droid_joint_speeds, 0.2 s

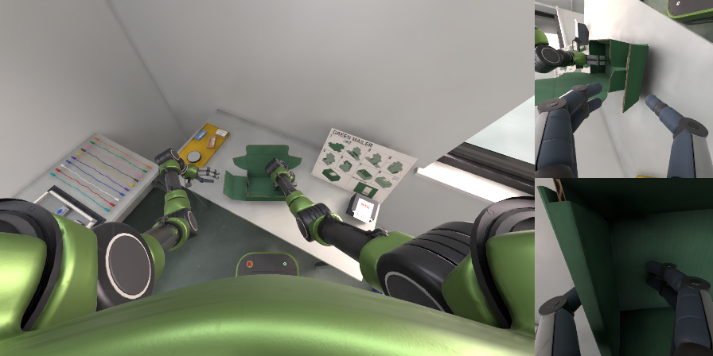R joints -22 21 51 -35 -88 -62, 532 -98 18, 0 3 -100, -1 100 3, 60, tips 0 -39 145, 12 38 147, -12 39 147. L joints 25 19 67 16 -93 -115, 534 282 136, 0 -84 -54, 0 54 -84, 60, tips 0 39 146, 12 -38 147, -12 -38 147. Torso joints 778. Base. Head 0 62. Camera 95 1 964, 47 0 -88, 0 -100 0

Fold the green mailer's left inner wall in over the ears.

[0.00, 0.00, 0.00, 0.00, 0.00, 0.00, 0.49, 0.000, 0.000, 0.000, 0.000, 0.000, 0.000, 0.000, 0.000, 0.000, 0.00, 0.00, 0.00, 0.00, 0.00, 0.00, 0.53, 0.000, 0.000, 0.000, 0.000, 0.000, 0.000, 0.000, 0.000, 0.000, 0.000, 0.000, 0.000, 0.00, 0.00, 0.00]
